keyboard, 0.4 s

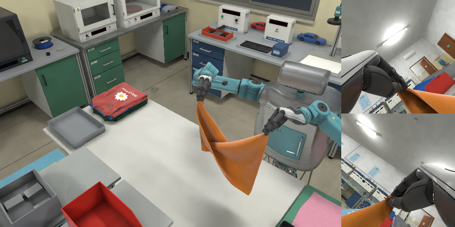R 99 663 974, -27 51 -81, -17 -86 -49, 0, tips 16 40 125, 20 54 125, 5 55 126. L 311 664 764, -77 52 -37, 47 85 22, 0, tips 11 -48 122, 21 -43 123, 2 -51 127. Base. Camera 1204, -3 60 80, 100 4 0

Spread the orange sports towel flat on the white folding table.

R> r9 w2 L> d1 r9 w2 k1 middle 0 -1 1
